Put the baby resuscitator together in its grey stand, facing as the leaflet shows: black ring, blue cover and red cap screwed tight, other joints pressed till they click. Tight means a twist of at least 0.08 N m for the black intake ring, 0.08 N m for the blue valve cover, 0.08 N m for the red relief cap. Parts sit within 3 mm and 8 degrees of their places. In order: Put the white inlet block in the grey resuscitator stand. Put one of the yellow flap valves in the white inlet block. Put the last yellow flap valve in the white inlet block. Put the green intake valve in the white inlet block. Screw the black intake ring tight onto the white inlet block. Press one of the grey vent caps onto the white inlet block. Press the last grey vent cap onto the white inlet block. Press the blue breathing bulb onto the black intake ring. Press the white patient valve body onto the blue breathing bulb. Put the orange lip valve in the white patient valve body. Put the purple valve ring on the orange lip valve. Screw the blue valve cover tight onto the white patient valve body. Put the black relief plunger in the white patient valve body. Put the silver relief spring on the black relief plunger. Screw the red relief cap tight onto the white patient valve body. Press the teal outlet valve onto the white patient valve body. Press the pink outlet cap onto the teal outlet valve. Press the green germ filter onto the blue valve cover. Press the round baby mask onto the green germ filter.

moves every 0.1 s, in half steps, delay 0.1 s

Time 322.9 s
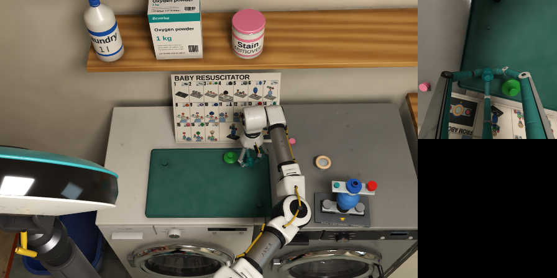C557 R526878470500600500404500527022t500483698i516509699m484509699e546810383

R567390449
R589400433
R607412420
R610414418
R612416416
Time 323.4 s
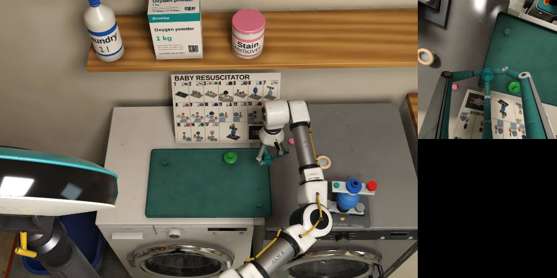C557 R544856458500600500404500527022t500483698i516509699m484509699e558802373

R610416416
R610416418498502500500
R610416416
R610416416
R610416418i473487489m527483488
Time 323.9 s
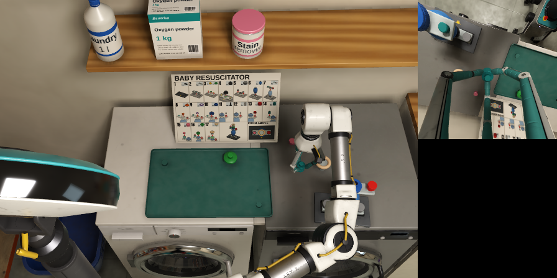C557 R569838439500600500404500527022t500483698i515509699m484509699e570794356

R603422422
R593434429e519466455
R576466440e517476455
R561498452
R536524469
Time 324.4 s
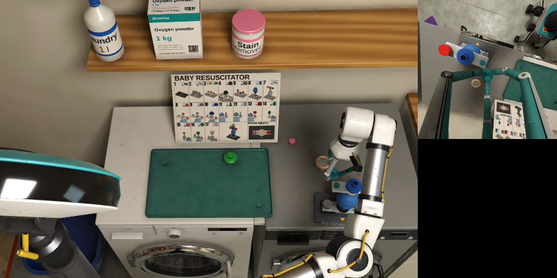C557 R591825424500600500404500527022t500483698i515509699m484509700e576787344

R515530485
R502522496
hold
hold
hold
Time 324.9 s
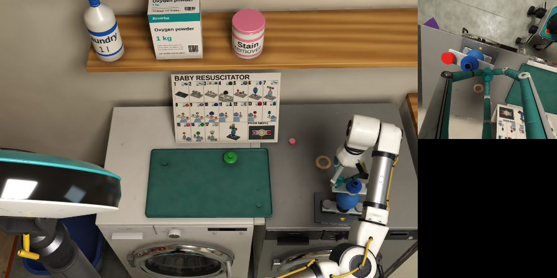C557 R594830421500600499404500528022t500483698i515509699m484509700e577788339

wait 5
R496502498
R494508498
R494512498
R494510498502498500500
R496506498502478500500
R496502496500454500500
